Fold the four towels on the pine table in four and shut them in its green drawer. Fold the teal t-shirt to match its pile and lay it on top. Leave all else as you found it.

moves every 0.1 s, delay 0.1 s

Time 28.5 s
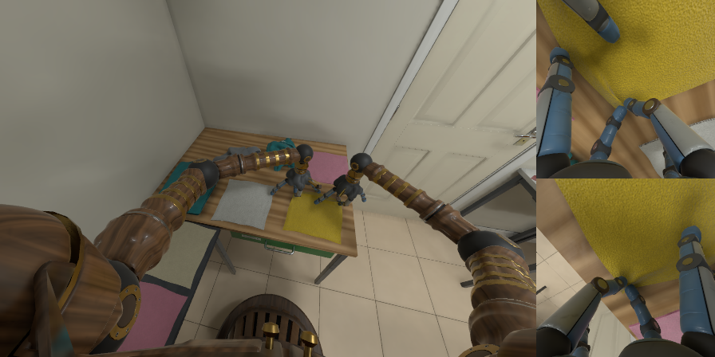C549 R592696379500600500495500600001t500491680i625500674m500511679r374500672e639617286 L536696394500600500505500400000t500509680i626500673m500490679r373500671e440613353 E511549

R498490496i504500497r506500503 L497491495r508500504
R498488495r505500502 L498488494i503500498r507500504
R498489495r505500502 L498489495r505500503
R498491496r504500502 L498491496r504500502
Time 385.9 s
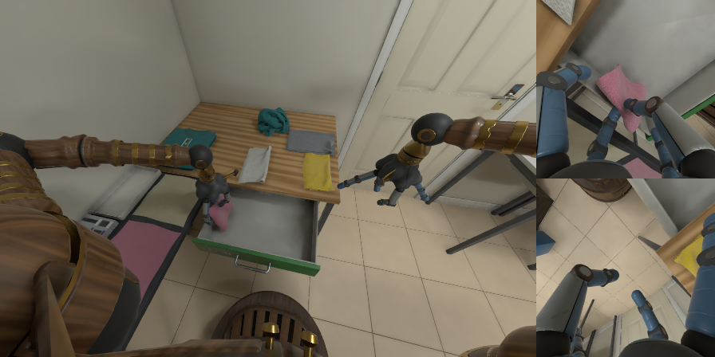C549 R601635346500600499519501598040t500470679i646500657m500530678r354500657e660533266 L442669359500600500598500478007t500509677i591500679m505483680r409500679e351564321 E511549

hold
L502503499501500501500
L504508499501501503500
L507511498501502505500
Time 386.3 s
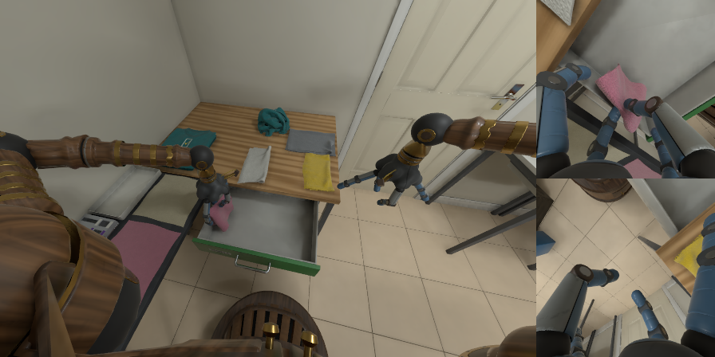C549 R601635346500600500519500598040t500470679i646500657m500530678r354500657e660533266 L443671359498600500597502477007t500509677i591500679m505483680r409500679e353565323 E511549

L511512497502503506500
L514511496502504507500
L516510495502504507500m495509496
L517508495502503507500e528506527
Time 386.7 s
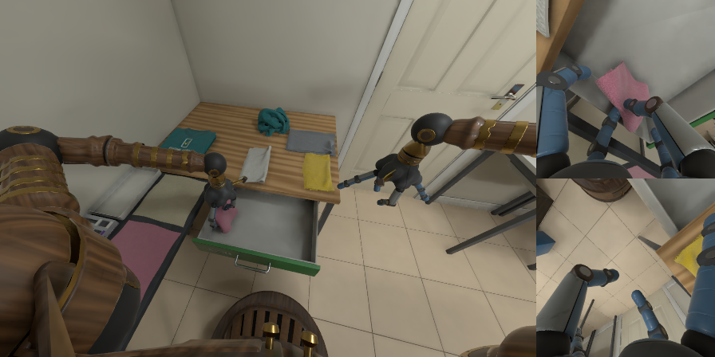C549 R601635346500600499519501598040t500470679i646500657m500530678r354500657e659533266 L448676358489599503595512472006t500508677i591500679m504482681r409500679e362568332 E511549

L518508495502503506500e529504526
L518507495502503505500
L518507495502503505500
L518509494502502505500
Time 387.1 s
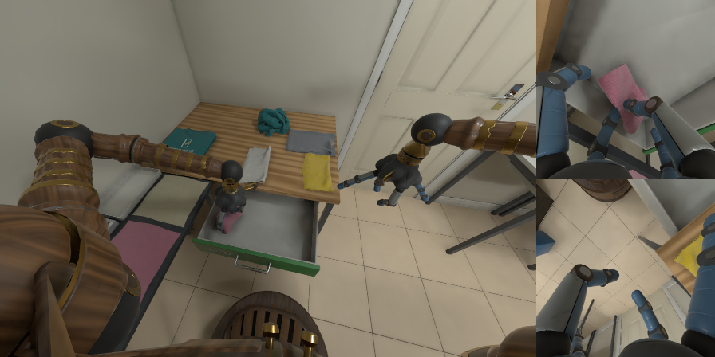C549 R601636346500600499519501598040t500470679i646500657m500530678r354500657e659533266 L456680356480598507593521469006t500508677i591500679m504482681r409500679e374571342 E511549

L517508495502501505500
L516509496502501505500e527519515
L516510496502501505500e524528511
L516511496502500505500m496509496e524527510
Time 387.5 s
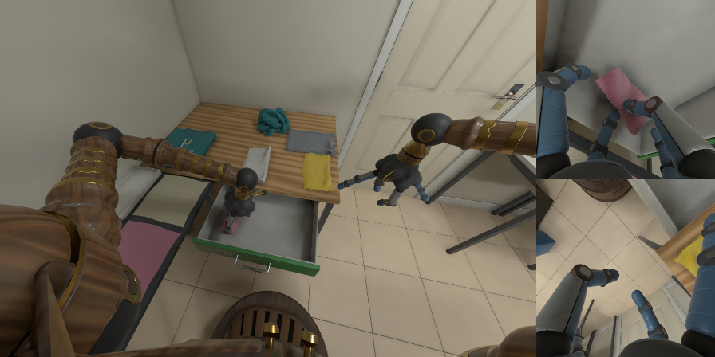C549 R601635346500600500519501598040t500470679i646500657m500530678r354500657e659532266 L463684354473596510590529468006t500508677i591500679m504482681r409500679e385578349 E511549

L516511495502500505500e528519512
L515512495502500505500e529514512
L515512496502500504500e527517509
L514512496502500504500e522525504
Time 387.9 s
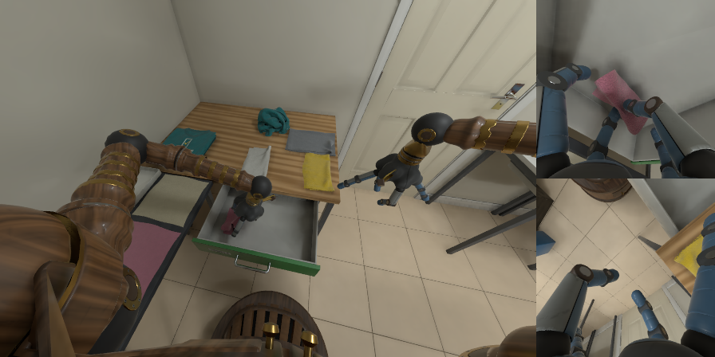C549 R601635346500600500519500598040t500470679i646500657m500530678r354500657e659532266 L469689353466593512588536469006t500507677i591500679m504481681r409500679e396586353 E511549

L514512496502500504500e520535499
L514512496502500504500e520536497
L514513495501500504500e520532497
L514514496502501504500e521529497
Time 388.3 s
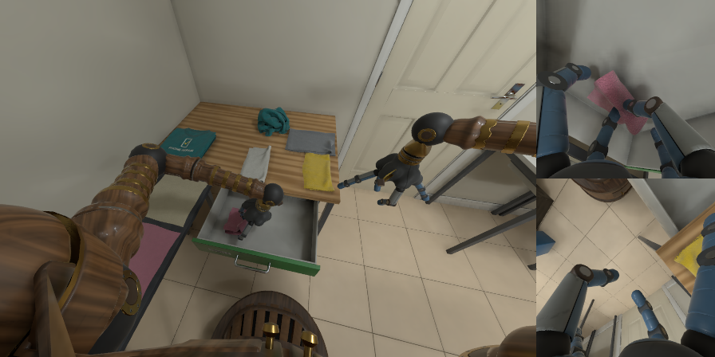C549 R601635346500600500519500598040t500470679i646500657m500530678r354500657e659532265 L476694351460591514586542470006t500507677i590500679m504481681r409500679e405600352 E511549

L513513496502501504500e520525497
L510510497e516519497
L507507498501500501500e511512498
L503504498501500501500e506507499
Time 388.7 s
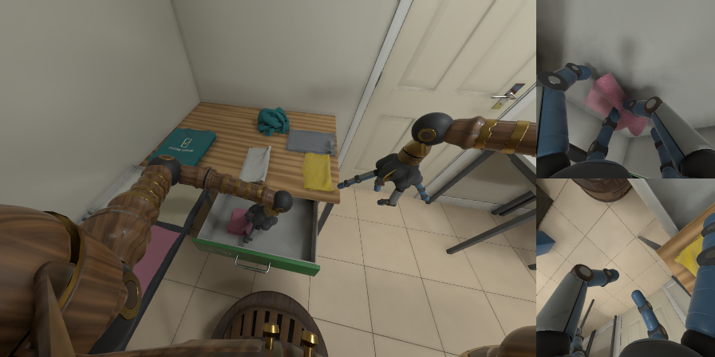C549 R601635346500600500519501598040t500470679i646500657m500530678r354500657e659532265 L480699350456589515583546470006t500507676i590500679m504481682r409500679e411609351 E511549

hold
hold
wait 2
Lt500505500m496496500
hold
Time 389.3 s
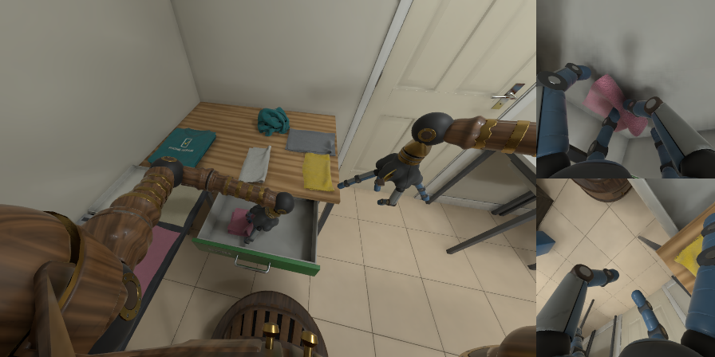C549 R601635346500600500519501598040t500470679i646500657m500530678r354500657e659532266 L480699350456588516583547470008t500508676i590500679m503480682r409500679e412610351 E511549

Lt500505500m497496500
Lt500505500m499496500
Lt500505500m500496500
Lt500505499m500496500
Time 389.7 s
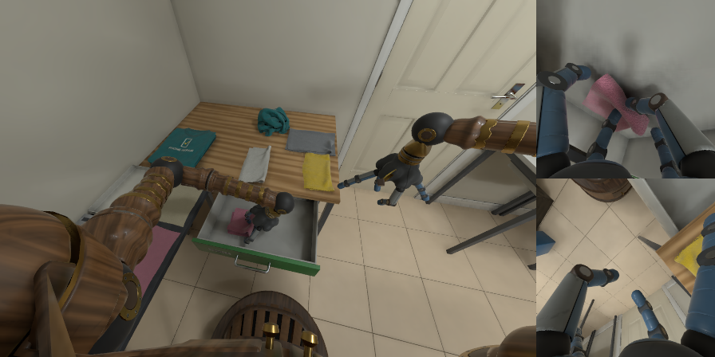C549 R601635346500600500519501598040t500470679i646500657m500530678r354500657e659532266 L480699350456588516583547470020t500515676i590500679m500475681r409500679e412610351 E511549

Lt500506500m500496500
Lt500507501m500496500
Lt500509503m500496500
Lt500510503m500496500
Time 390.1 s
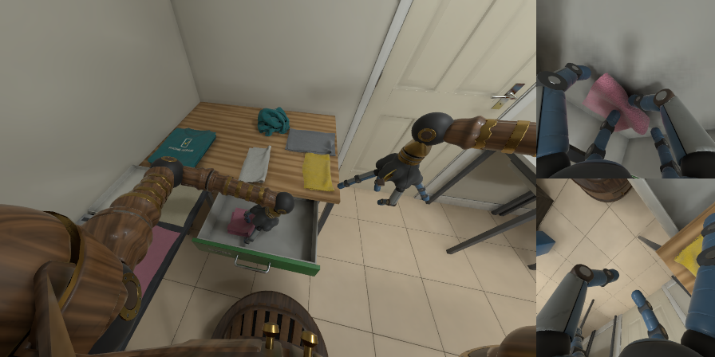C549 R601635346500600500519501598040t500470679i646500657m500530678r354500657e659532266 L480699350456588516583547470032t500523677i590500679m500471681r409500679e412610351 E511549

Lt500507502m500496500
Lm500496500
Lt500503501m500496500
Lt500505501m500496500
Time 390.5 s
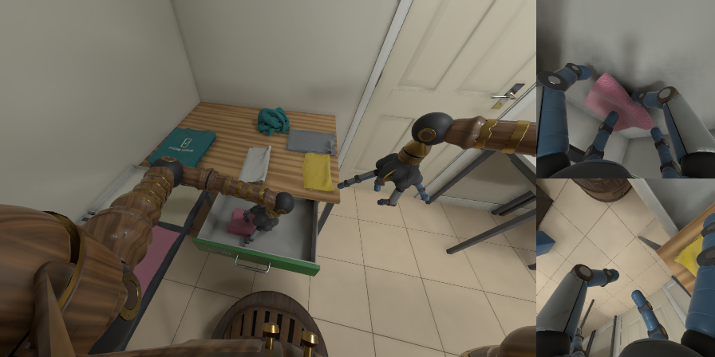C549 R601635346500600500519501598040t500470679i646500657m500530678r354500657e659532266 L480699350456588516583547470042t500528679i590500679m500466681r409500679e412610351 E511549

L501497499t500506501m500496499
L503493499t500507501
L505489498t500503501m500500499e503502500
L507484498500500499500t500498500m500502498e502502499
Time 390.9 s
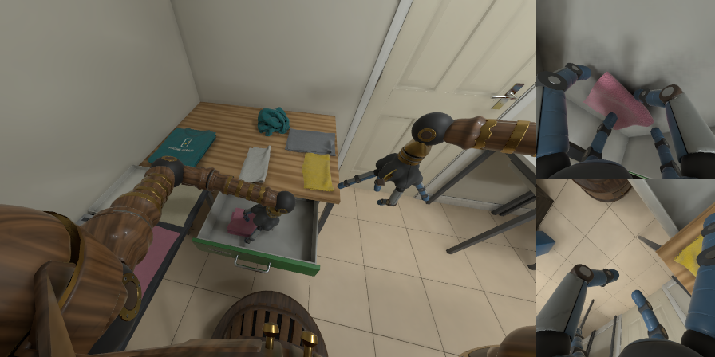C549 R601635346500600499519501598040t500470679i646500657m500530678r354500657e659532265 L482697350456588516583547470052t500535680i590500679m500463680r409500679e413610351 E511549

L507479498499501498500t500496500
L505475498498502496500t500496499
L504469498497503493500
L503465498496505490500e479485500
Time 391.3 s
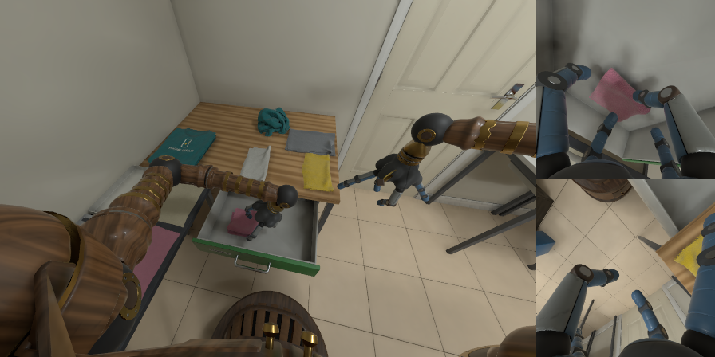C549 R601635346500600499519501598040t500470679i646500657m500530678r354500657e659533266 L485686349462591514585540467045t500530679i590500679m500466679r409500679e409608351 E511549

L504464500496505489500e478482500
L505464502496505490500
L508467506495508492500
L512471509495511493500
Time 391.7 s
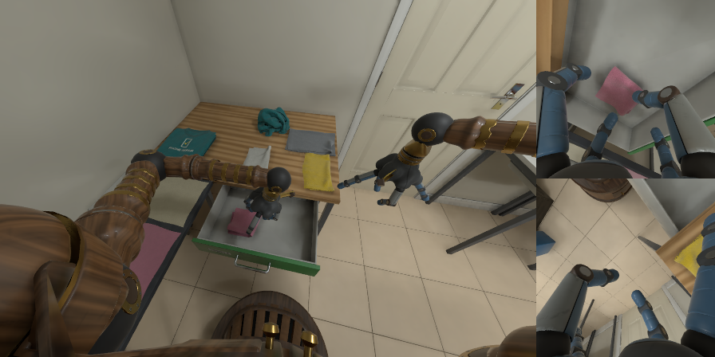C549 R601635346500600500519501598040t500470679i646500657m500530678r354500657e659533266 L489671350477597511586525456045t500530679i590500679m500466679r409500679e401601351 E511549

L515474514495513494500
L517477517496514495500e503483507
L519479518496515495500e506484507
L520479518496515495500e507487506
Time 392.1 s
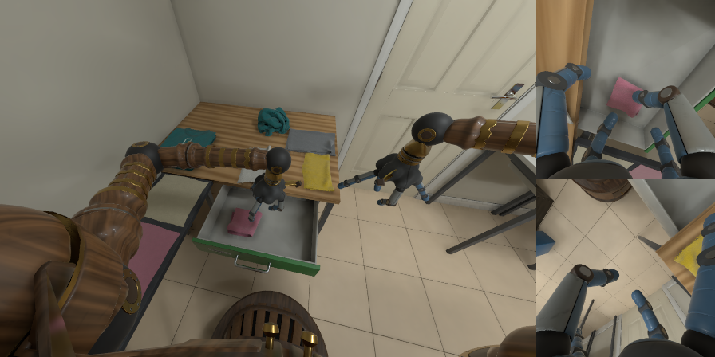C549 R601635346500600499519501598040t500470679i646500657m500530678r354500657e659532266 L497660357487599508576515437045t500530679i590500679m500466679r409500679e402594353 E511549

L519479518496515495500e508488506
L519479518496515495500e509489506
L519478519496515495500e510489506
L519479518496514495500
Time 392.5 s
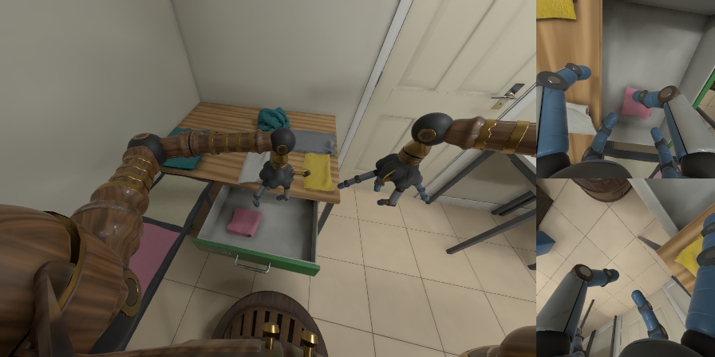C549 R601635346500600499519501598040t500470679i646500657m500530678r354500657e659532265 L506651365495600503560506420045t500530679i590500679m500466679r409500679e406588356 E511549

L515484514497512496500
L510488511498509497500
L504493505
L500498501500501499500
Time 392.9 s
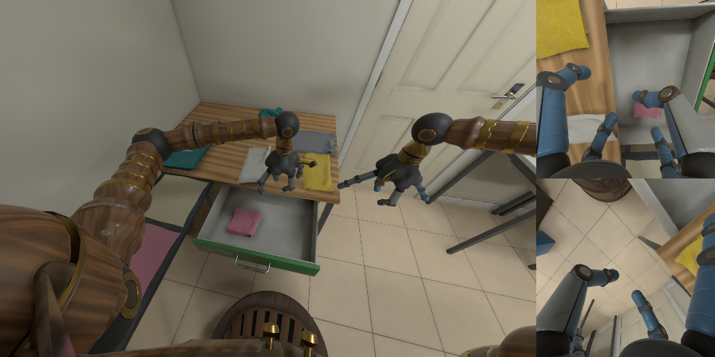C549 R601635346500600499519501598040t500470679i646500657m500530678r354500657e659532265 L511646370499600500548500413045t500530679i590500679m500466679r409500679e409586358 E511549

L499500499
hold
R498499501t500496500m500503500 L498499500
R495501507t500492500m500508500 L493498503500501500500
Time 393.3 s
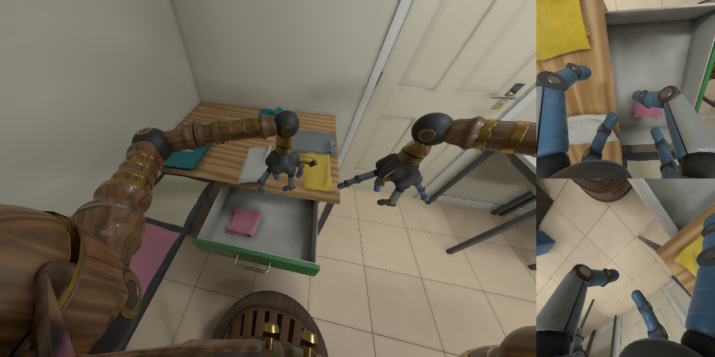C549 R601635347500600500519500598041t500469679i646500657m500530678r354500657e659532266 L511646370500600500548500412045t500530679i590500679m500466679r409500679e408586358 E511549

R490503515 L487496508500503500500
R484506524 L479494514500506500500
R480508532 L473493519500507500500e481492495
R478508535e483511540 L471492520500507499500e479491494
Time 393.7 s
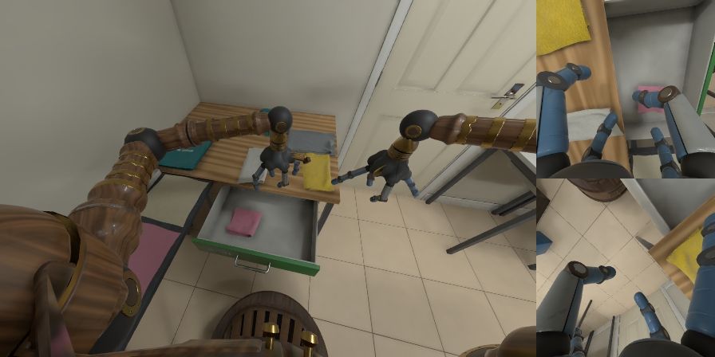C549 R595638357500600499519501598056t500462679i646500657m500538678r354500657e655537277 L503644376500600500541500409045t500530679i590500679m500466679r409500679e402584356 E511549

R479508535e481511539 L472491520500508499500e480493493
R479508534e481513537 L472491520500508500500e482494494
R479508534e479514536 L472492520500507501500e484494494
R479509534e478514535 L472492520500507500500e484494494
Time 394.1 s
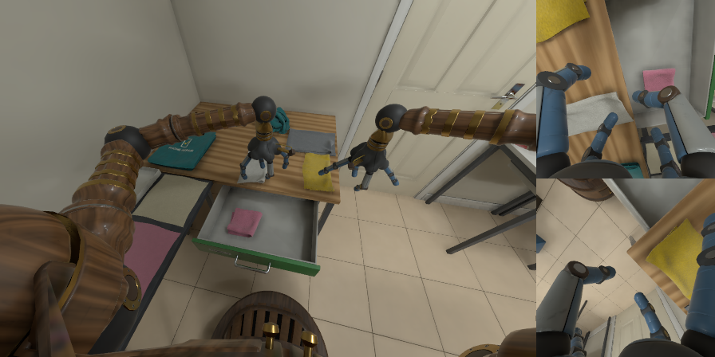C549 R586642372500600499519501598056t500462679i646500657m500538678r354500657e647541293 L491640386500600500530499405045t500530679i590500679m500466679r409500679e393581352 E511549

R480508534 L472491519500508500500
R480508533 L472491519501508500500
R481509531 L473492520501507500500
R484509528 L474493520500507500500
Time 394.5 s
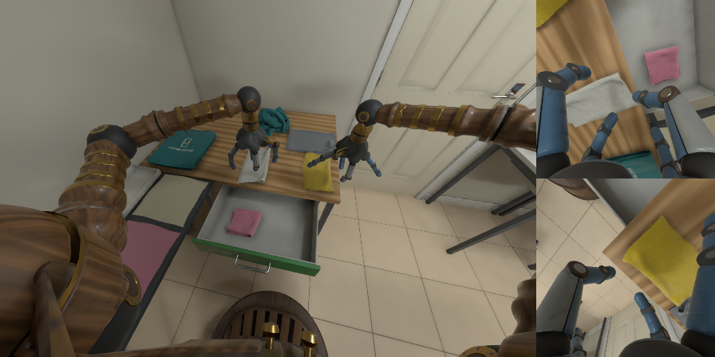C549 R578646387500600498519502598056t500462679i646500657m500538678r354500657e638547306 L480637394501600500519500402045t500530679i590500679m500466679r409500679e386578349 E511549

R486508524e479510522 L474494520500506501500e492493496
R489508519 L475495519501506501500e493491497
R491508515 L476495519501506500500
R493509513 L477496519500505500500
